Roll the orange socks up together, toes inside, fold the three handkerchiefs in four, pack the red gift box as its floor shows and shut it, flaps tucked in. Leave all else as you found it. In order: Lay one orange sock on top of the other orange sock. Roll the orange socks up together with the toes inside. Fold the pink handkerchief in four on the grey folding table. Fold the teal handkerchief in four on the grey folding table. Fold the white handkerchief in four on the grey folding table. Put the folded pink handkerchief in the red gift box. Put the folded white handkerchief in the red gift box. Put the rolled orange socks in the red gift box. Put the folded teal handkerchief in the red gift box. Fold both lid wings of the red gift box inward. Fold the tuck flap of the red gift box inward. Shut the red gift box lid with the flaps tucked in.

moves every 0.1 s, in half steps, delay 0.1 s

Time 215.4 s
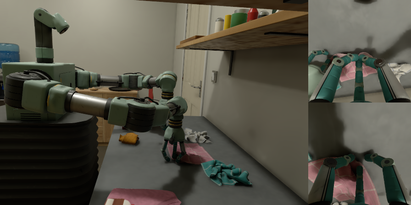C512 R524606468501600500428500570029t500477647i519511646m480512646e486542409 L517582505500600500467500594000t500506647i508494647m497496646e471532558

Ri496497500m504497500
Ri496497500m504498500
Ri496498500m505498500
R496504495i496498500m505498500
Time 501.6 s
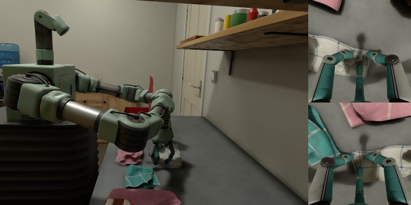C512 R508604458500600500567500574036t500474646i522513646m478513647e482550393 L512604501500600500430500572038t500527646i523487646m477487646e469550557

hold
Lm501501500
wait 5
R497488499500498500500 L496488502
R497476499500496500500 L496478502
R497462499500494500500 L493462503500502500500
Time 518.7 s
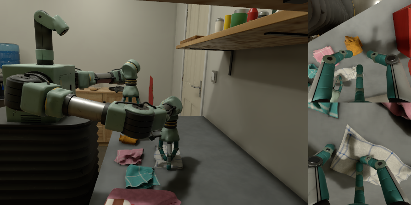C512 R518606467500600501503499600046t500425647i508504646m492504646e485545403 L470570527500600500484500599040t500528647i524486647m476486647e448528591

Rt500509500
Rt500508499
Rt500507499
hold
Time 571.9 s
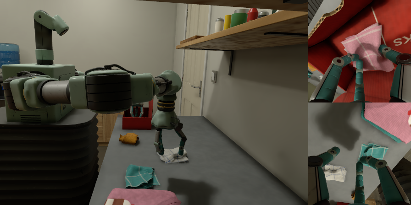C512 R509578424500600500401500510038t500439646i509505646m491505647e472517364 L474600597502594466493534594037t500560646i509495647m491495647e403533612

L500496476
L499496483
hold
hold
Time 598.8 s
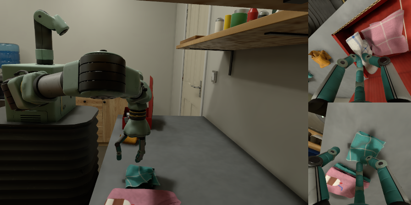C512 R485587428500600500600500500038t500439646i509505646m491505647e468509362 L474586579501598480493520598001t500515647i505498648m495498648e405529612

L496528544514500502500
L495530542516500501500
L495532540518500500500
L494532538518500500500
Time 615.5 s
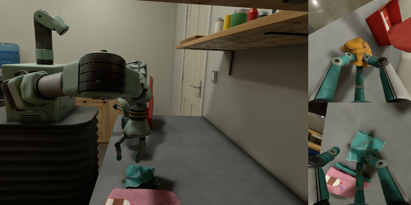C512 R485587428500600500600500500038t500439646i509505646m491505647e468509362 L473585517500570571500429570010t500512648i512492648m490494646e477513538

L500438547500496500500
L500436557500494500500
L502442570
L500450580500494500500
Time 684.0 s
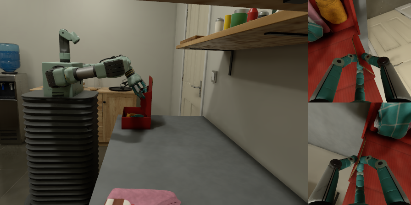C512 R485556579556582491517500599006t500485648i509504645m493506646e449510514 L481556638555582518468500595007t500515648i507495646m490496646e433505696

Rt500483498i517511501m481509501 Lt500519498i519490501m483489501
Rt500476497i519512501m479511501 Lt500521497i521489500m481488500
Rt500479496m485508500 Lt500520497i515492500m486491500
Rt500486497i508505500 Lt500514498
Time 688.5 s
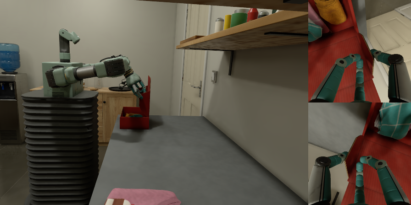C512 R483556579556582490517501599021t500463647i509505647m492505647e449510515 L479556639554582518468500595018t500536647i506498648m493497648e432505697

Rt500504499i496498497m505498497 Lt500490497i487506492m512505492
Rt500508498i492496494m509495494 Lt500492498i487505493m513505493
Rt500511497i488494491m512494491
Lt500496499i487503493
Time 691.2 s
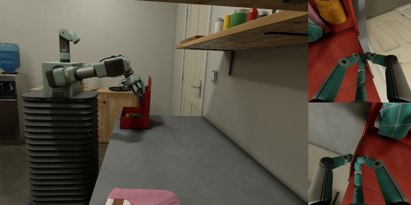C512 R483556579556582490517501599009t500475645i506498645m495497646e449510515 L479556639554582518468500595008t500522644i504505645m493503645e432505697

Rt500505499i486497492m514497492 Li489500496m511500496
Rt500510496i479493485m522493485 Lt500495498i484503491m516503491
Rt500506497i482496489m518495489 Lt500489495i477507484m523508485
Rt500504499i483497492m517496491 Lt500486494i473509480m527510481
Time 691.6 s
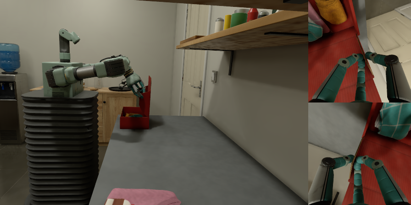C512 R483556579556582490517501599007t500478644i505496645m495496645e449510515 L479556639554582518468500595009t500524645i504505646m493502646e432505697

Rt500501500i486499494m515498493 Lt500488494i472509479m528509480
Lt500488495i471508479m528509480
Rt500503499i484498492m516497492
Lm529509480
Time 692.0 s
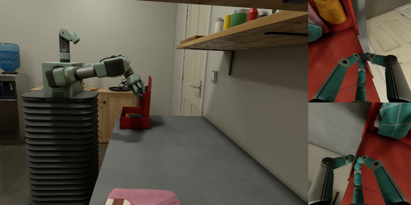C512 R483556579556582490517501599008t500478644i506496646m495496646e449510515 L479556639555582518468500595007t500520643i504506646m494504646e432505697

Rm517497492 Lt500488494m529509479
Li472508479
R498498501502500499500i484498492m516497492 L498498496t500488495m528509480
R498498505504502498500 L499498494499498498500i473508480
R497498508505502497500i483498492 L500496491496498497500
R499498512505504497500 L501496488494496496500
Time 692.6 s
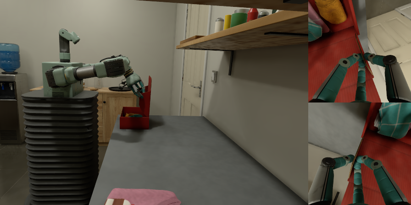C512 R483556579557582490517500599008t500478644i506496646m495496647e449510515 L479556639555582518468500595007t500520644i504506646m494504646e432505697

R501498515507504497500 L502496486494496496500m528509481
R501498517509506496500t500504499m517497491 L503496483493496494500i473507481
R501496517509506496500t500506498i481496489m519496489 L502498481491496495500i473508480m528509480
R501496517511506495500t500507497i478495487m522494486 L502498481491496495500
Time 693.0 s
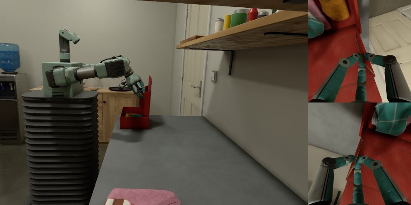C512 R484556581558581492519496598007t500478644i506496647m495496647e450511516 L480556637556581517466504594007t500520644i504506646m494504647e433506696

R503496516511504495500t500508497i476494485m524493484 L505496482491496495500m529509479
R506496517512504497500t500506498i479495488m522495487 L507496481490496494500
R505496515512504497500t500508497i477494485m524494484 L508496483490496494500
R505496515510504498500t500509496i474493483m526493482 L508496483489496494500
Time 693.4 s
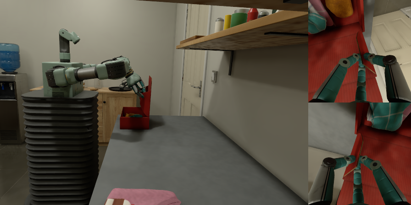C512 R484556584559580495522490597006t500480644i505495647m495495647e450512517 L481556635558581514464509593007t500520644i504506646m494505647e434507695

R505496515509502496500t500511495i472492480m529491479 L508498483489498496500
R508496516509502496500 L508498485489498496500
R508496516509502496500t500512495i472491480 L509498487491498495500
R507496514510502498500i472491479 L509498487
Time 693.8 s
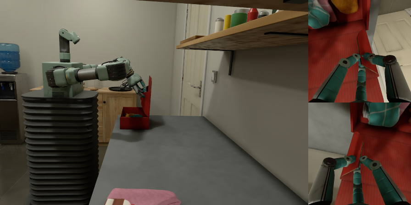C512 R486556586560580498523485596006t500480644i504495647m495494647e451514518 L482556632559580511463515591006t500520644i504506646m494505647e434509695

R505496511508500498500 L507498488494500496500
R502496510
R502498508504498498500 L503498492
hold
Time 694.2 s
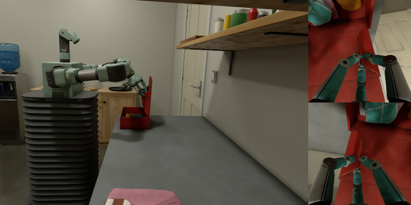C512 R487556587561579500525481595006t500480644i504496647m494494647e451516518 L484556631561579509462519590007t500520644i504505646m494504647e435511694

hold
hold
hold
hold
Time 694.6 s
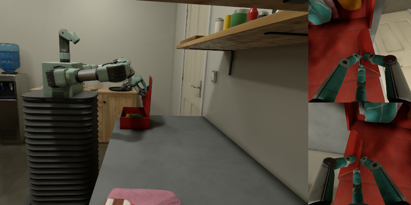C512 R487556588562579501524480595005t500480644i503498647m494493647e451516518 L484556631561579509462520590007t500520644i504505646m494504647e435511694

L498498496
hold
R496496502500498500500t500508497i482491488m519494488 Li474508481m527509481
R494496501498496501500t500502499i497496498m505499498 L495498498500504500500t500492498i485502489m516502489
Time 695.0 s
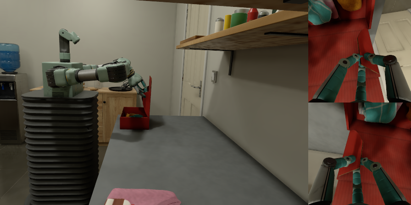C512 R487556588562579501524480595004t500480644i499501646m494492647e451516518 L484556631561579509462520590007t500520644i504505646m494504647e435511694

R493496499496496502500t500499500i504498501m499501500 L494498501503506501500t500497501i504491498m498492497
R491496495494494501500t500498500i505499500m498502500 L491498504505508502500t500501503i513486500m488486500
R489496492492492502500t500498500i505499500m498503500 L488496508508510503500i514488501m488489501
R487496486490490502500t500496500i507502499m496505499 L487498510509510505500t500502502i511491502m490492502
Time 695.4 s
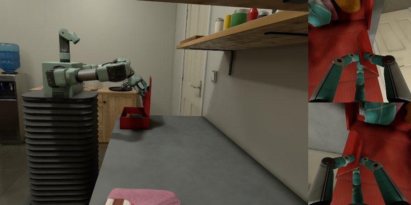C512 R487556588561579500522482596009t500477645i504501647m492493647e451516518 L484556631561579508464518592013t500521646i510496645m489495646e435511695

R488498484488488503500t500492501i513507500m489510500 L486498513511512504500
R490498483488488503500t500490502i513509500m489514500 L486498513511512506500i502498500m499498500
R490498483488488503500t500491502m493512500 L485500516511514506500
R491498482488486503500t500494501m497508500 L488498517511514506500t500498499
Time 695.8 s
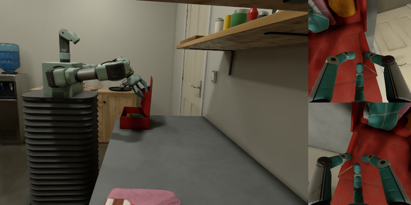C512 R485556586560580500517488598026t500468646i514506647m484502647e450514516 L482556633560580509469513594027t500523648i518490647m482489647e433510696

R491498480488486503500m499504500 L488498517511514504500
R491498480490486502500 L488498517509514505500t500498499
R492498479493486503500m500501500 L490498516508514503500t500498499
R492498479493484503500t500502500 L491498518506514504500
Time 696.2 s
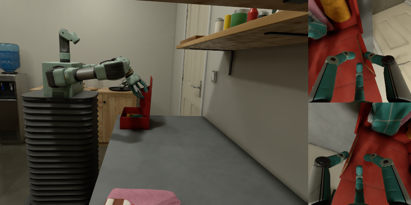C512 R484556583558581499509494599037t500462647i519510647m481510647e449513514 L480556636558581509477506597026t500522647i518489647m482489647e432509699

R495498480495484503500 L491498519506516504500t500498499
R495498480494482501500t500503500 L491498519506518504500
R497498479494482501500t500503500 L493498519507518501500
R498498481493482499500 L495496518506518499500
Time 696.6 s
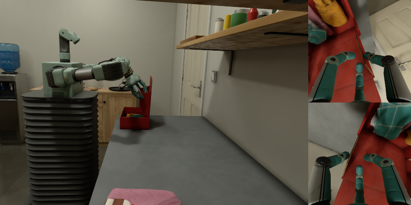C512 R483556579557582501501498600036t500464647i519510647m482510647e448513510 L479556639557582507485502599026t500521646i518489647m482489647e429509702

R498498481494482501500 L496498515506518499500
R498498486496484500500 L496498515504516500500
R499498489496488500500 L496498511503512501500
Lt500501500
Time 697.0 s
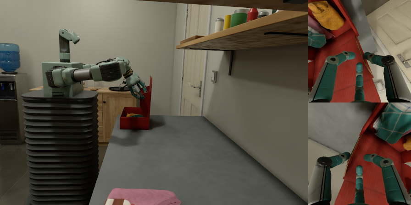C512 R483556577557582504491501600035t500466647i519510647m482510647e446514505 L479556641558582504494499600025t500520646i518489647m482489647e427510706

R498498496t500503500
Rt500505500
Rt500505500
Rt500504500
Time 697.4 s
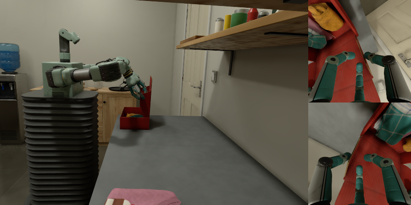C512 R484556576557582504489502599033t500468647i519510647m482510647e445514504 L479556642557582503496499600026t500521646i518489647m482489647e426510707

Rt500503500
Rt500503499
Rt500502499
hold
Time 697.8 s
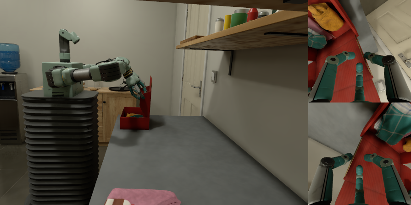C512 R484556576557582504489502599031t500472647i519510647m482510647e445514504 L479556642557582503496499600026t500522646i518489647m482489647e426510707

hold
hold
hold
hold
Rt500500499
Rt500499500
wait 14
R490488494t500494500i505504500m495504500 L490488507t500502500i502499500m497499500
R482476486t500488500i510507500m490506500 L481476511t500511500i510494500m490495500
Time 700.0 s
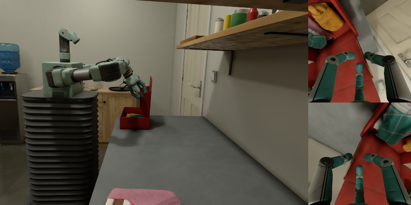C512 R484556576557582504489502599031t500471646i519510647m482510647e445514504 L479556642557582503496499600026t500522646i518489647m482489647e426510707

R470458483t500490500 L468456511t500519500i517490500m483491500
R460442486500498500500t500497500 L458442509502502499500t500524500i522488500m478487500
R462428494498494501500t500503500 L458438509505508502500t500523500i521488500m479488500
R470420501494486501500t500506500 L465442514507514506500
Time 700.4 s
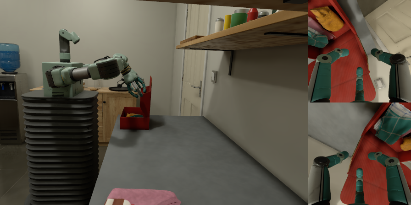C512 R479550574557582505489502599053t500461647i528516647m472516647e444511502 L475550643558582503497499600069t500544647i536479647m464479647e424507709

R482428509488478503500 L476454520512524507500t500507500
R491442513484472503500 L486468527515534508500e471478527
R495458518480466505500 L493478528516540510500
R498466519480464505500 L496484529516542510500
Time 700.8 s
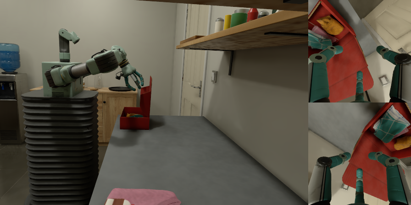C512 R477540575555583506478508597050t500467646i529517647m472516647e442503503 L471544646555584501510492599092t500554647i547473647m453473647e419502712

R498474519480464505500 L496490529517544512500
R499478516483464506500 L495492527518544509500
R500480518485464505500 L496492524518544509500
R500480518485464505500 L496492524517544508500
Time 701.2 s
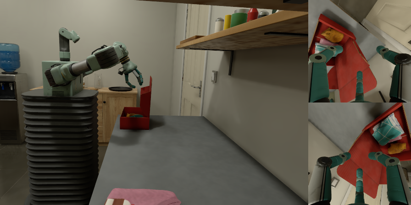C512 R477536578551585508459517590050t500467646i529517647m472516647e442498505 L470542651549587496533485593092t500554647i547473647m453473647e415501716

R500482518484464503500 L496492524515546508500
R500482518484466503500 L496492524515546508500
R500482518486466504500 L498494523514546507500
R500480518486468504500 L497494521514546507500
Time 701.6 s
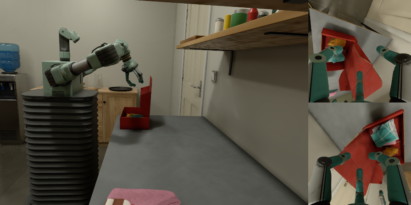C512 R477534581548587510442523579050t500467646i529517647m472516647e442496507 L470542655544589493555480581092t500554647i547473647m453473647e411501719

R500480518487468506500 L498496519514546507500
R501478517489468505500 L498496519513546505500
R502478519489470505500 L500498518513546505500
R502476519491470504500 L501498517511548504500
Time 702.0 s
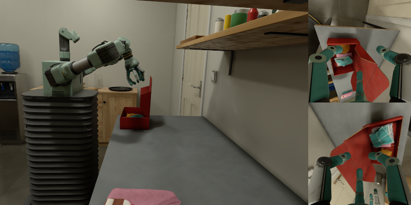C512 R477531584544589511431525568050t500467646i529517647m472516647e442493509 L470542657539591489572477565092t500554647i547473647m453473647e409501721

R505474520492472506500 L504498518511548504500
R507474519492472506500 L507500519511548504500
R508474521493474508500 L509502518511548504500
R509476520493474508500 L512502516509548505500
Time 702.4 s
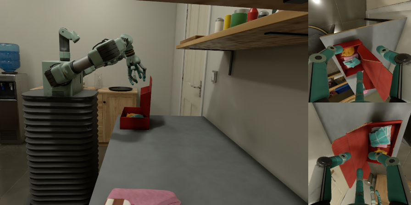C512 R478528588538591513419526553050t500467646i529517647m472516647e442491512 L471542661533593485588475541092t500554647i547473647m453473647e407501723

R509476520494474507500 L514504516508548503500
R512476521494474507500 L516504515508548503500
R512476521494474507500 L517506517507548501500
R512478521496476506500 L518506516507548501500
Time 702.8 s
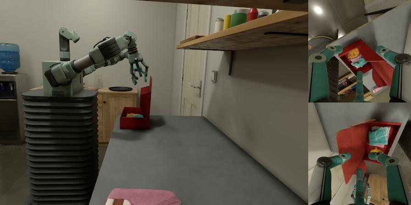C512 R480524591532593515412524540050t500467646i529517647m472516647e442488516 L473543663527594482596476516092t500554647i547473647m453473647e408501723

R514480520496476506500 L519506513506548499500
R514482520496478506500 L520506510506548499500
R516484519496478506500 L520506510506548499500
R516486519496478506500 L519508509505548497500
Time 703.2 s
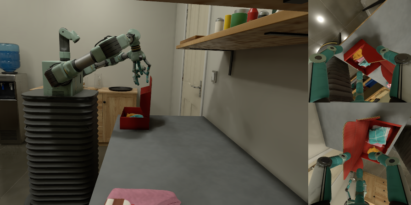C512 R482522595527595517406522528050t500467646i529517647m472516647e443486521 L476544666522595478597476490092t500554647i547473647m453473647e409502722

R515488517498480505500 L521508508507548497500
R515490517497480504500 L520508504506550495500
R515494517497482504500 L521508503506550495500
R515496517497482504500 L522510501504550494500
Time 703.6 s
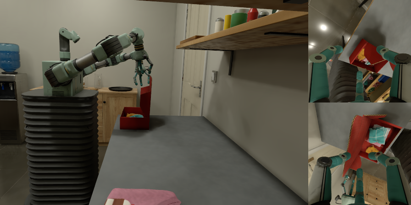C512 R485520598522596518403519517050t500467646i529517647m472516647e443485526 L480546667517596477590475465092t500554647i547473647m453473647e411502720

R517498517497484504500 L524512500504548494500
R518498516499484503500 L525512501504548494500
R518498516498484501500 L527514501506548493500
R519496513498484501500 L527514501506550493500
